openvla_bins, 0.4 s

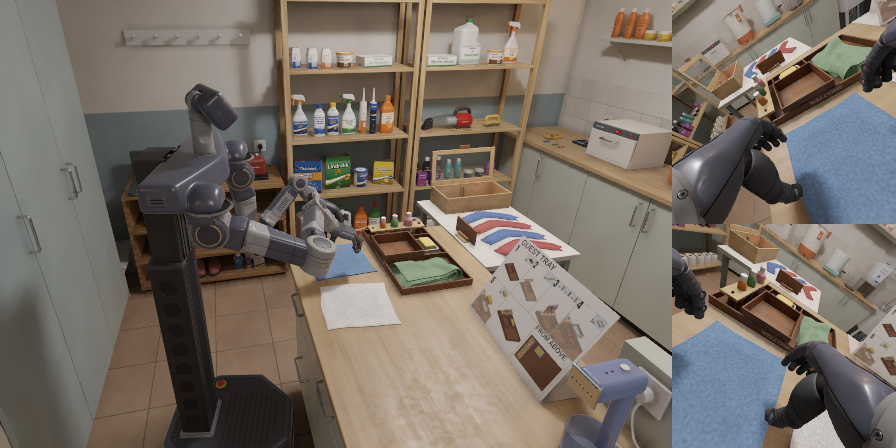R 31 94 1658, 0 82 58, 96 -16 23, 68, tips 15 5 124, 21 88 125, 4 88 125, -13 88 122, -27 87 110. L -22 17 1815, 8 94 33, -96 16 -24, 67, tips 15 -6 125, 21 -88 126, 4 -88 126, -13 -88 122, -27 -91 109. Base. Camera 927, 1 -90 -45

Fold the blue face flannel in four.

129 161 139 128 128 128 181 128 128 128 128 128 128 128 128 128 128 128 128 128 128 128 130 160 140 128 128 128 178 128 128 128 128 128 128 128 128 128 128 128 128 128 128 128 128 128 128
